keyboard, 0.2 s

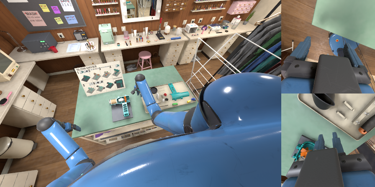R -5 751 489, 0 100 0, 86 0 -51, 26. L -509 740 146, 0 100 1, 90 0 43, 94. Base. Camera 860, 0 83 56, 100 0 0

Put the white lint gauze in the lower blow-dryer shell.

R> d50 f1 w8 q12
